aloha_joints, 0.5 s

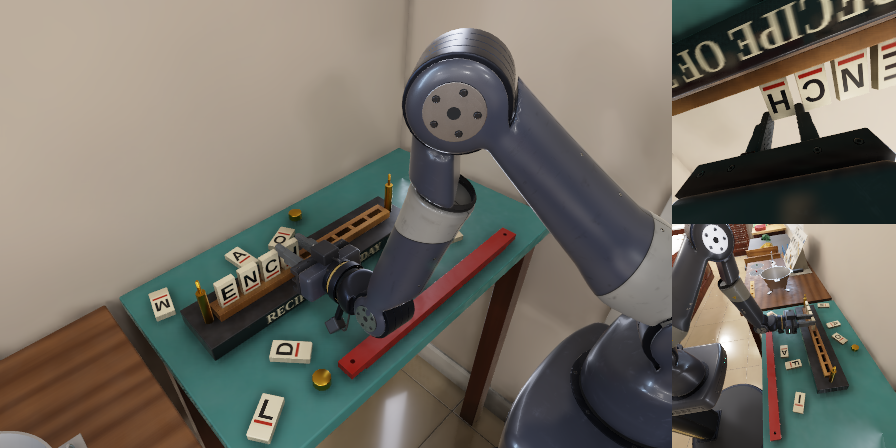R joints -29 56 108 31 -71 -6, 589 167 99, 100 -1 -9, 2 100 3, 33. Torso joints 519. Camera 83 506 626, 59 -52 -62, -68 -73 -3
[-0.506, 0.982, 1.881, 0.550, -1.238, -0.109, 0.30, 0.519]

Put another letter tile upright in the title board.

[-0.507, 0.967, 1.893, 0.552, -1.236, -0.112, 0.43, 0.519]
